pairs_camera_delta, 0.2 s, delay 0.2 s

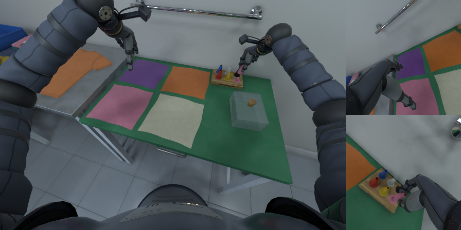R 360 -243 665, -1 59 80, 14 -80 59, 14, tips 15 33 124, 24 63 125, 6 62 125, -10 42 56, -22 42 51. L -156 -220 502, 0 59 81, 2 81 -59, 96, tips 15 12 123, 21 -106 124, 4 -106 125, -13 -107 122, -28 -104 102. Base. Head -1 54. Camera 1270, 0 -59 -81

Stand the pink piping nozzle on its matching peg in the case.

R: position x=+9 y=+7 z=+24 rotation rx=+0.2 ry=+0.2 rz=-0.1 grip=-14 thumb thumb_x=+1 thumb_y=+11 thumb_z=-4 index index_x=-1 index_y=-6 index_z=-2 middle middle_x=+0 middle_y=-5 middle_z=-2 ring ring_x=+0 ring_y=+0 ring_z=+0 little little_x=+0 little_y=+0 little_z=+0 | L: position x=+0 y=+0 z=+0 | base forward=+0 left=+0 turn_left=+0.0
